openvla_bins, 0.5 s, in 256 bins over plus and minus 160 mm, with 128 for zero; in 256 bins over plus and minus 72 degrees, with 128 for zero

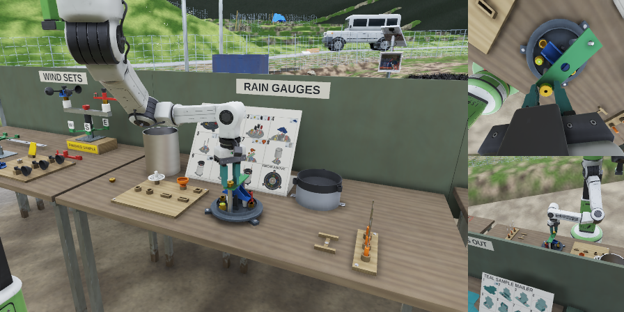R -13 84 1036, 0 95 32, 89 -15 43, 32. Base. Camera 548, 0 -95 -33

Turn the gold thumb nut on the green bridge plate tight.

127 128 128 128 137 131 1 128 128 128
